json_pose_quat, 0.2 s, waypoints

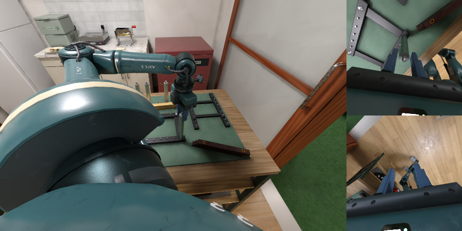R 388 -391 322, 0 1 -100, -73 -68 0, 46. L 327 397 178, -1 0 -100, -11 -99 0, 31. Base. Head 57 43. Camera 74 70 559, 40 62 -68, 84 -54 0
{"right": {"position": [0.388, -0.391, 0.322], "rotation": [0.003, -0.918, 0.397, 0.004], "gripper": 0.046}, "left": {"position": [0.327, 0.397, 0.178], "rotation": [0.000, -0.999, 0.054, 0.003], "gripper": 0.031}, "base": [0.000, 0.000, 0.000], "head": [0.999, 0.750]}

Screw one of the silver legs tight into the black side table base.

{"left": {"rotation": [0.002, -0.981, -0.196, 0.002]}, "head": [0.997, 0.749]}
